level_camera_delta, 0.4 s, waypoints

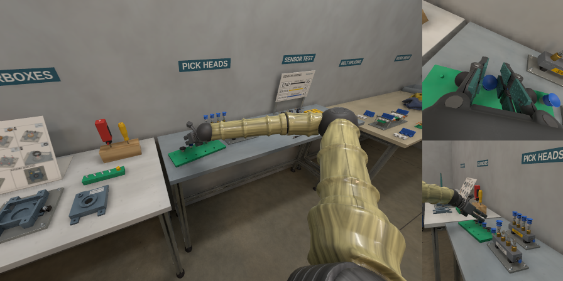R -122 493 758, -43 60 67, 84 0 54, 28. Camera 1424, 0 55 83, 100 0 0

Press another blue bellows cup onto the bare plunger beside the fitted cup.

R538437516500503500472
